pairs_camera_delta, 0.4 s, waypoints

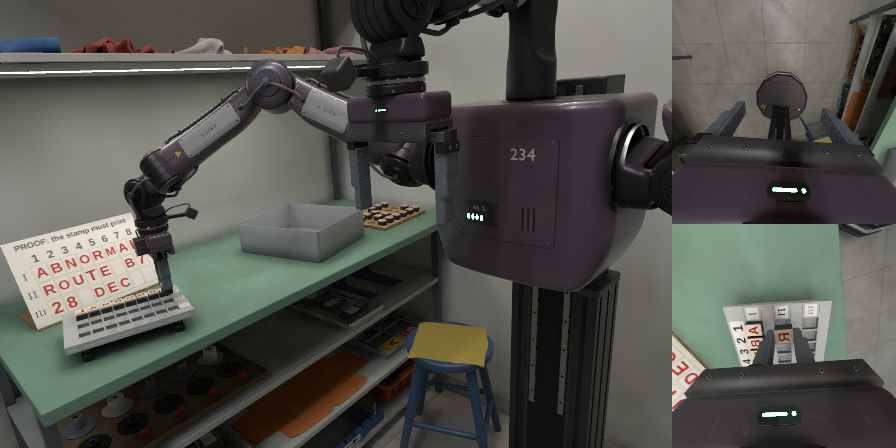R -387 132 1016, 11 96 25, 55 15 -82, 26. L 74 -22 509, 9 96 27, -66 -15 74, 110. Base. Camera 469, -8 -96 -27

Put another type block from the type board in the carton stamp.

R: position x=+0 y=+4 z=+1 rotation rx=+0.0 ry=+0.0 rz=-0.1 grip=-6 | L: position x=-1 y=+0 z=+0 | base forward=+0 left=+0 turn_left=+0.0
